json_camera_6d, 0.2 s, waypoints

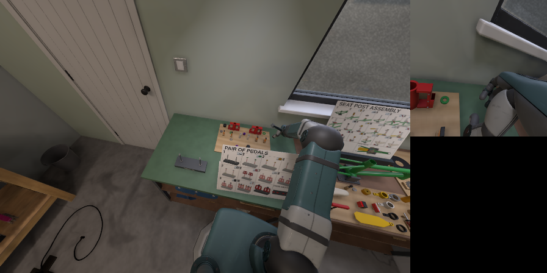R 506 -16 982, -18 42 89, 73 -55 40, 20, tips 17 22 106, 17 72 107, 6 43 74. Base. Head 25 52. Camera 858, 0 -62 -79
{"arm": {"position": [0.506, -0.016, 0.982], "rotation": [-0.662, -0.721, 0.204, 0.728, -0.555, 0.404], "gripper": 0.020, "thumb": [0.017, 0.022, 0.106], "index": [0.017, 0.072, 0.107], "middle": [0.006, 0.043, 0.074]}, "base": [0.000, 0.000, 0.000], "head": [0.436, 0.908]}

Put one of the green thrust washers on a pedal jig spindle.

{"arm": {"position": [0.489, -0.032, 1.025], "rotation": [-0.669, -0.720, 0.182, 0.716, -0.560, 0.416], "gripper": 0.020, "thumb": [0.017, 0.022, 0.106], "index": [0.017, 0.072, 0.107], "middle": [0.006, 0.043, 0.075]}, "base": [0.000, 0.000, 0.000], "head": [0.435, 0.908]}
